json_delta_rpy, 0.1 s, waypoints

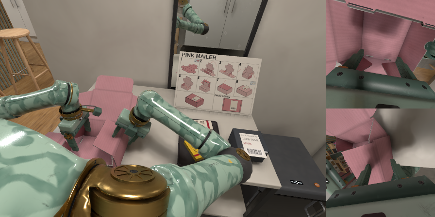R 432 -103 94, 0 50 -86, 1 -86 -50, 55. L 423 59 72, 1 0 -100, -100 0 -1, 90. Base. Camera 14 -288 597, 78 7 -63, 13 -99 5

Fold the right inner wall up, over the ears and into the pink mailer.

{"right": {"position": {"x": -0.1, "y": -0.4, "z": -1.6}, "rotation": {"roll": 0.4, "pitch": 0.1, "yaw": 0.0}}, "left": {"position": {"x": -1.5, "y": 8.0, "z": 14.7}, "rotation": {"roll": 0.0, "pitch": -0.1, "yaw": 0.4}}, "base": {"forward": 0.2, "left": 0.3, "turn_left": 0.0}}
